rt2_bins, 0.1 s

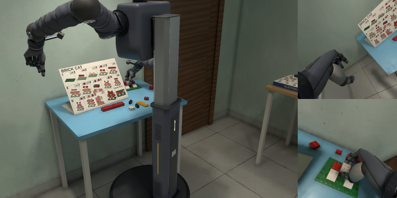R 460 -392 48, 11 22 -97, 91 -42 0, 25, tips 15 26 124, 23 66 125, 5 66 125, -10 43 56, -21 42 51. L 291 449 373, 0 0 -100, -94 34 0, 31, tips 15 -15 124, 15 -78 125, 6 -43 74, -10 -40 66, -21 -40 59. Base. Camera -778 1125 722, 52 -76 -39, -82 -57 -1

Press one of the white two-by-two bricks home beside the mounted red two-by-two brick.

0 129 128 125 128 128 128 226 128 128 128 128 128 128 128 128 128 128 128 128 128 128 128 128 128 128 128 128 128 173 128 128 128 128 128 128 128 128 128 128 128 128 128 128 128 128 128 128
